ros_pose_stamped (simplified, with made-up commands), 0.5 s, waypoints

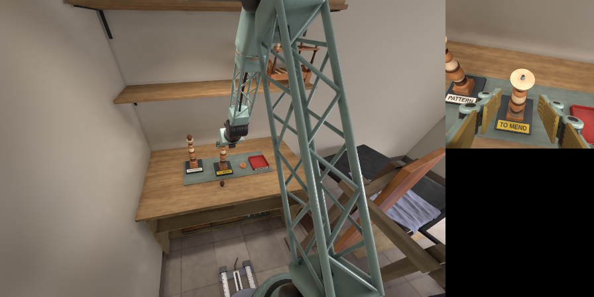R 843 -2 314, 64 0 -77, 0 -100 0, 70. Base. Camera 63 191 934, 76 -17 -63, -22 -98 0
pose: {position: {x: 0.8426, y: -0.0018, z: 0.3143}, orientation: {x: 0.940, y: 0.001, z: 0.340, w: 0.002}}
gripper: {position: 0.0699}
base: {forward: 0.0000, left: 0.0000, turn_left: 0.000}

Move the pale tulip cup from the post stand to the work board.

pose: {position: {x: 0.9023, y: -0.0025, z: 0.3056}, orientation: {x: 0.940, y: 0.000, z: 0.342, w: -0.001}}
base: {forward: 0.0001, left: 0.0000, turn_left: 0.000}
